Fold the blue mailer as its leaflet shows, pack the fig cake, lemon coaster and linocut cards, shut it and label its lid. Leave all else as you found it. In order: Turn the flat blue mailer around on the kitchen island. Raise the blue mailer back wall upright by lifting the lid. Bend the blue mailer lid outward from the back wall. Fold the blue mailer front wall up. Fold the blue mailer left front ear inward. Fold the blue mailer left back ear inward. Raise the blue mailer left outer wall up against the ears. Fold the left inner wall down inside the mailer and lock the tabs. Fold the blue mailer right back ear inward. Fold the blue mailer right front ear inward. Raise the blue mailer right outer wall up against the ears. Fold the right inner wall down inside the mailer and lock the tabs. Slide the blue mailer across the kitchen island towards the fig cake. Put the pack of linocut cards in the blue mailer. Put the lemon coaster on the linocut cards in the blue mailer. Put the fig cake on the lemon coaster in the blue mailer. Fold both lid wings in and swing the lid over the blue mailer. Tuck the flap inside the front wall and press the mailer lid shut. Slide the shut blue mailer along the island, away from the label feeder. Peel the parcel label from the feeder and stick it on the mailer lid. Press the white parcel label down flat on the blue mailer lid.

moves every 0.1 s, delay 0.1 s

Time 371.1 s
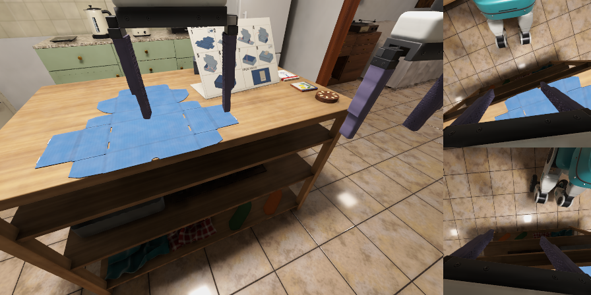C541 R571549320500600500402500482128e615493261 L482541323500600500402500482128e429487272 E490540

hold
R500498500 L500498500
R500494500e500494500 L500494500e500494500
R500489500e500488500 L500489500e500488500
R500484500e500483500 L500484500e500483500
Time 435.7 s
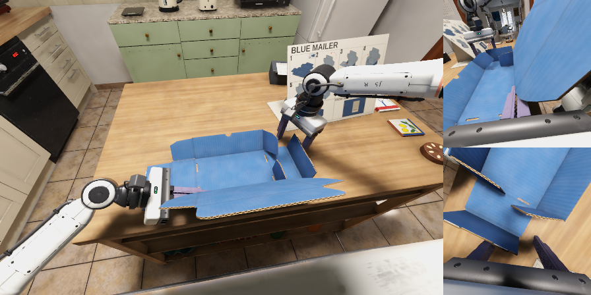C552 R558629352500600500451500587090e604532301 L493620302589544515516501401002e390597230 E491552

hold
R493501502500504500522
R488503503500507500500
R488503502
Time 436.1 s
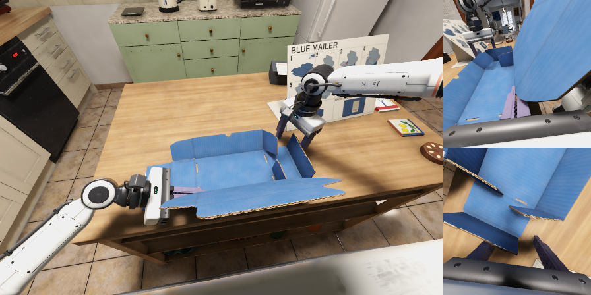C552 R556629353501600500456500590090e602533302 L492620302589544516517501402002e390597229 E491552

R489501500
R491496496 L504502501
R491491497
R489487501499501502500
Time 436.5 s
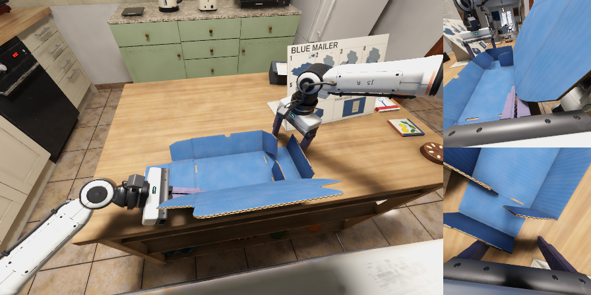C552 R555627354502600501455500589112e601532302 L492620301589544515516501401003e390597230 E491552

R486485505499499502500
R483484507500497502500
R482484506500496502500
R480486503498494501500
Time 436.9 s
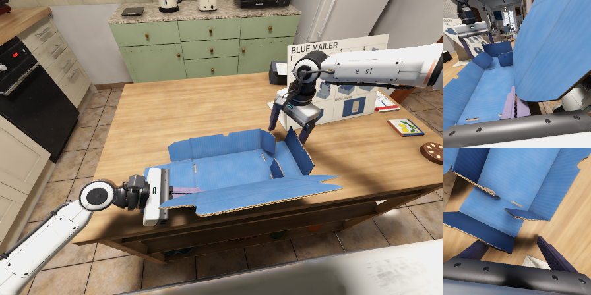C552 R550620356502600500449501586112e598529304 L492620302588544517519501402003e390597229 E491552

R479487501497493500500
R477491501497492500500
R476495501497491500500
R476498500497490499500
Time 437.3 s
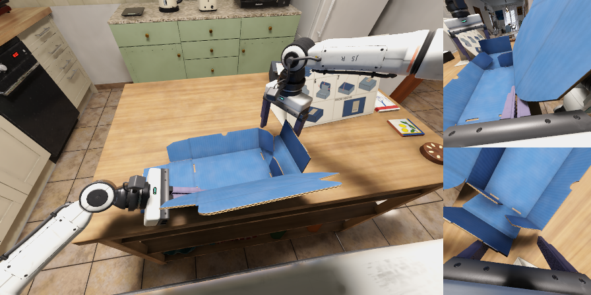C552 R542616357505600495437507577112e590528308 L492620302588544518520501402003e390597229 E491552

R477499499498490499500
R481499496499494500500e486495505
R487499490500498501492e496493501
R495497479502504502500e514494494
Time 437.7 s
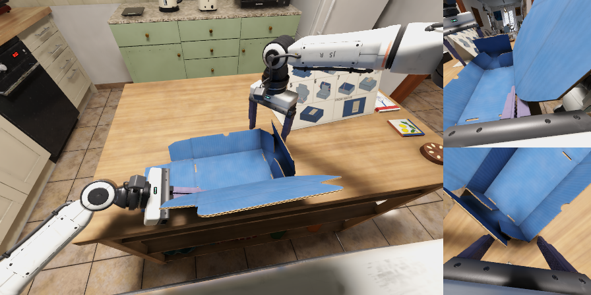C552 R535615354507600493429510570112e584527311 L492621302589544516517501402003e390597229 E491552

R503497470503510503478
R507495469504514505500
R509496473505515504500
R505497484503510503500
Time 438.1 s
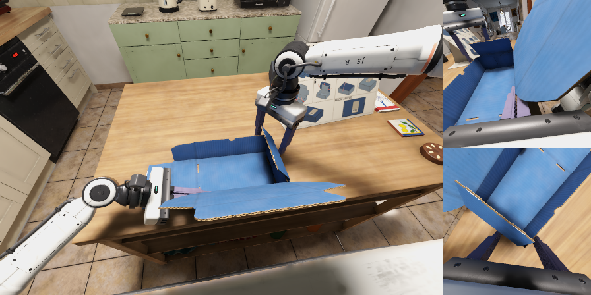C552 R537613342501600500443500582090e597524304 L493621301589543512513501401003e391597231 E491552

R501499494
hold
hold
R504496494489504494500
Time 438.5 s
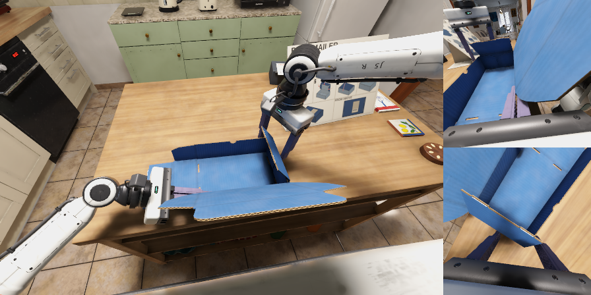C552 R537613341500600501446499584090e599524303 L493621301589543513514501401002e391597231 E491552

R507492490480508488500
R503490495477506486500
R499491498477505488500
R495494496484512493500
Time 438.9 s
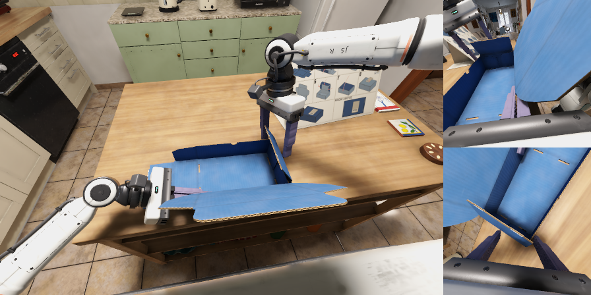C552 R539609339516594469457535584090e582525311 L493621301589543512513501401003e391597231 E491552

R492498494493520497500
R491501493499524500500e506499498
R491502494503526501500
R490504496507526501500
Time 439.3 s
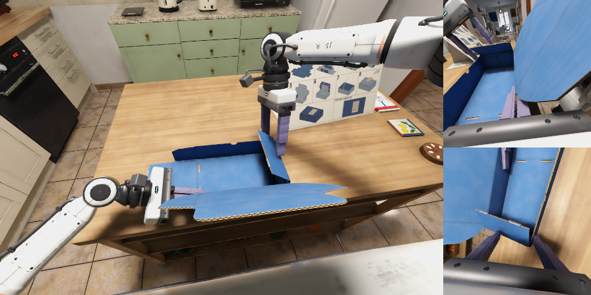C552 R535608337505592462489538592090e583526311 L493621301589543512513501401003e391597231 E491552

R489507499511526500500
R489509501515526499500
R489510501516525498500
R492510501513519498500
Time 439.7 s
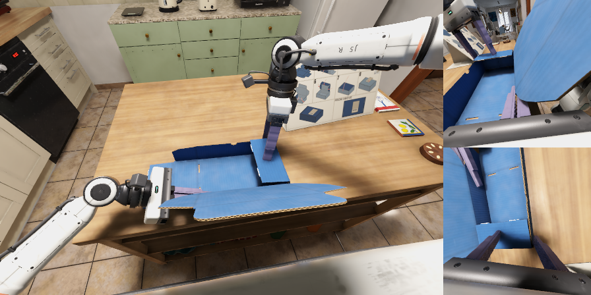C552 R531611337496599483526517595090e591522307 L493621301589543512513501401003e391597231 E491552

R494509500509512498500
R497508499
R498506498
hold
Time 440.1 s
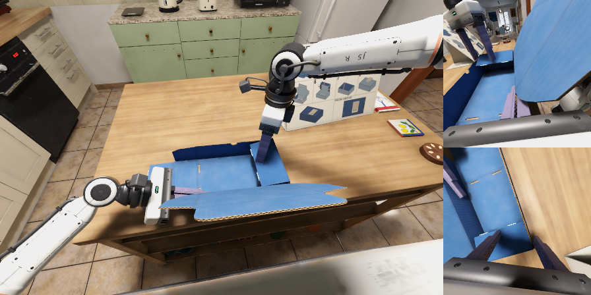C552 R530613338497600493536508593090e592520306 L493621301589543512513501401003e391597231 E491552

hold
R502503498500500500532
R504503499501499499500
R505503500502499499500
R507503500502501499500
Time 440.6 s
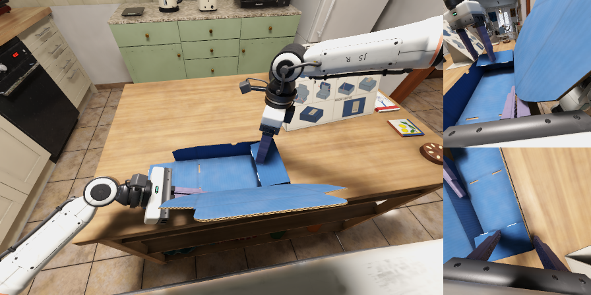C552 R531613338498600494535506594098e593520305 L493621301589543512513501401003e391597231 E491552

R510501498502512499500e506494495
R513500494503523498484
R513501491503528497500
R511501489502530498462
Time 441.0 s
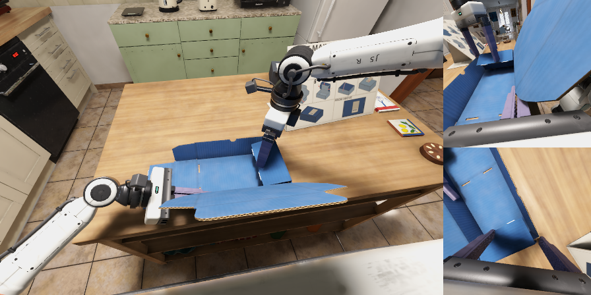C552 R535613336499600498556502583122e597517302 L493621301589543512514501401003e391597231 E491552

R507502487501530498500
R504503485501529499460
R503504486501529499473e507507497
R502506486500529498489e507512499
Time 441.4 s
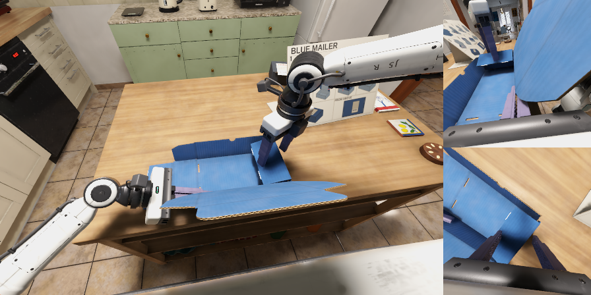C552 R536613330498600500587501549069e601517300 L494621301589543513514501401003e391598231 E491552

R500509487499527498500
R498511489499523499500
R498510494500514499500
R501510498500505499496
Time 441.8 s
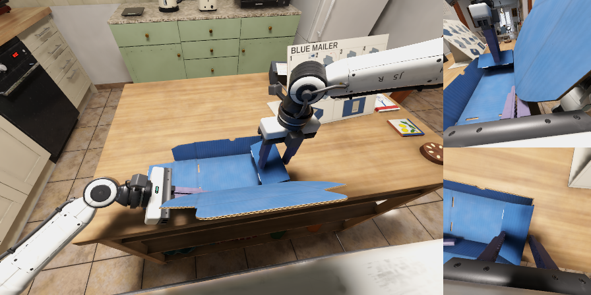C552 R536615325500600500599500513066e601519300 L493621301589543513514501401002e391597231 E491552

R504513500
R508515500
R511518501
R513520501499500497492
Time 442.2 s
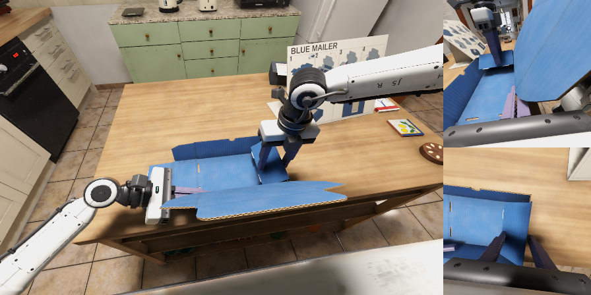C552 R536617325497600501599502512062e603521300 L493621302589543514515502401002e391598231 E491552

R514522501499500496500
R519524502499500494486
R519526501
R520527502499501493490
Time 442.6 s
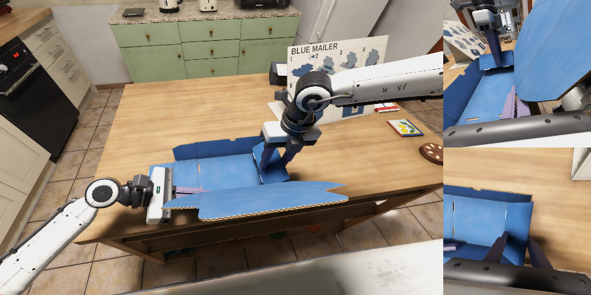C552 R536619326494600501599506513050e605523299 L494621302589543514515502401003e392598232 E491552

R520526502499501493490
R519524501499501492490
R519523501499501492490
R519522501499501493490
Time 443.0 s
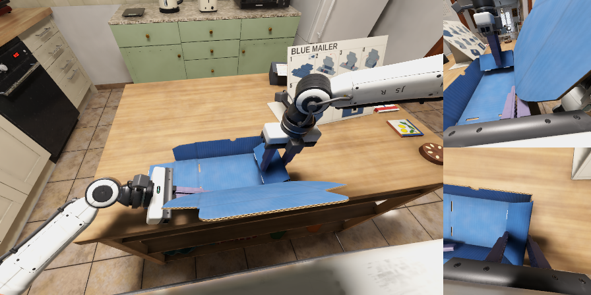C552 R537620326494600501599506513046e605523299 L494621302589543514515502401002e392598232 E491552

hold
R518521501
R518520501499501493490
hold
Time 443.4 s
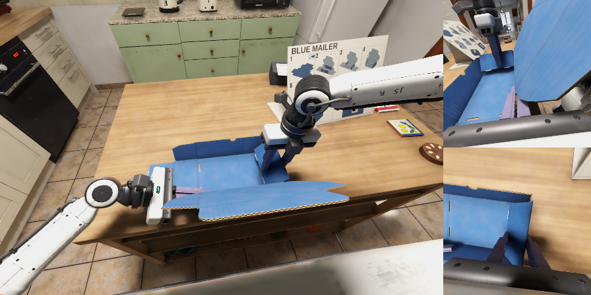C552 R537620326495600501599505513043e605523300 L494621302589543514515502401002e392598231 E491552

R517519501499501494490
R517518501499501494490
R516517501499501495490
R516516501499501495490
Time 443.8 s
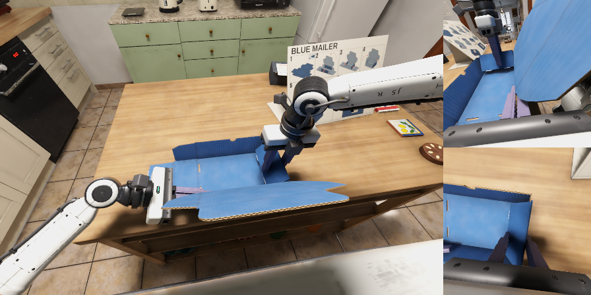C552 R538621326496600501599504513040e604523300 L494621302589543514515502401002e392598231 E491552

R515516501499501495490
R514515501499501495490
R514514501499501495490
R513514501499501496490
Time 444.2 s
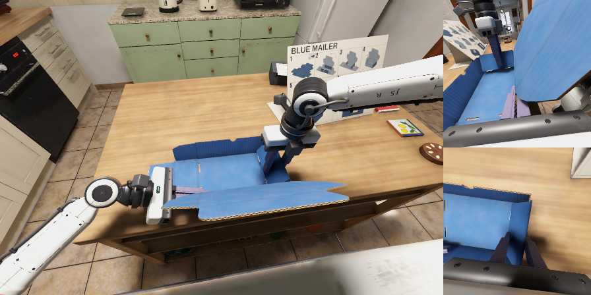C552 R538622326497600501599503513036e604523300 L494621302589543514514502401002e392598231 E491552

R513513501500501496490
R512512500500501496490
R511512500499501497490
R511511500499501497490
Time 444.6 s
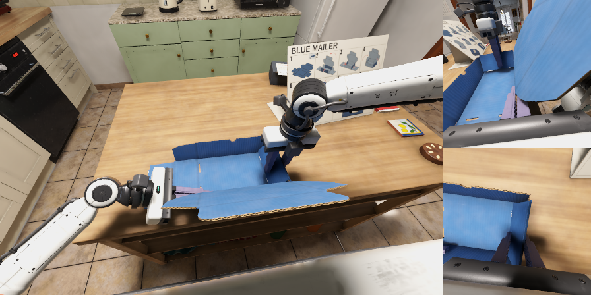C552 R539622326498600501599502513031e604523300 L494621302589543514514501401002e391598231 E491552

R510510500499501497490
R510510500499501497490
R509509500500501498490
R508509500500501498490
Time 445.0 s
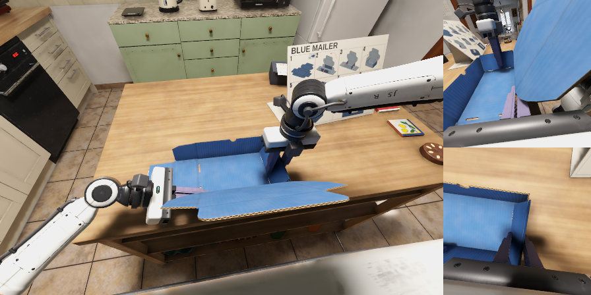C552 R539623326498600501599502513026e604524300 L494621302589543514514501401002e391598231 E491552

R508508500499501498490
R507507500499501498490
R507507500500501498490
R506507500500501498490
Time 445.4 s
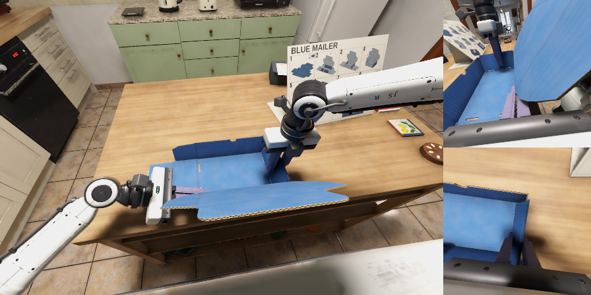C552 R540623325498600500599502513021e604524300 L494621301589543513514501401002e391598231 E491552

R505506500500501498490
R505506500499501498490
R504505500499501498491
R504505500500501498491
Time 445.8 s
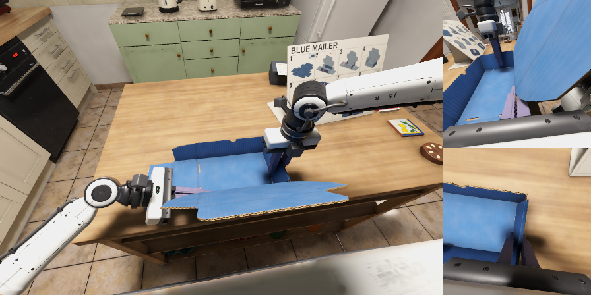C552 R540624326499600500599501513017e603524300 L494621301589543513514501401002e391598231 E491552

R503505500500501498492
R502505500500501499493
R502504500500501499493
R502504500500501498493
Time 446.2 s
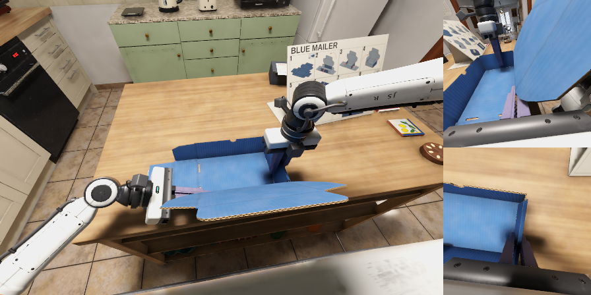C552 R540624325499600500599501513013e604524300 L494621301589543513514501401002e391598231 E491552

R500504500500501499495
hold
R500504500
hold
hold
